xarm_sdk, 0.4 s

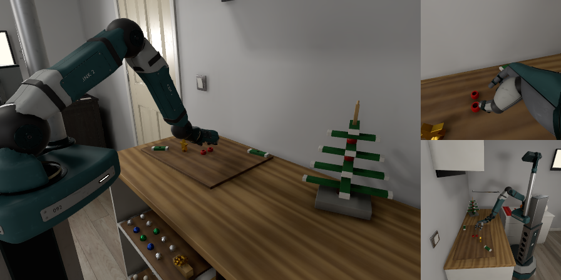R 201 665 901, -37 64 -67, 86 51 0, 24, tips 15 20 124, 15 74 125, 7 43 74. Base. Camera 612 -340 1322, -34 87 -35, 93 35 -4
arm.set_servo_cartesian([201.0, 665.0, 900.7, -179.9, -47.6, 120.4])
arm.set_gripper_position(212)
arm.move_thumb(15.0, 19.6, 124.3)
arm.move_index(14.9, 73.6, 125.5)
arm.move_middle(6.6, 43.4, 73.6)
base.move(0.0, 0.0, 0.0)

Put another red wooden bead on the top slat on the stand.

arm.set_servo_cartesian([179.6, 674.7, 890.7, -180.1, -48.0, 122.2])
arm.set_gripper_position(211)
arm.move_thumb(15.1, 19.1, 124.3)
arm.move_index(15.2, 73.8, 125.5)
arm.move_middle(6.6, 43.3, 73.4)
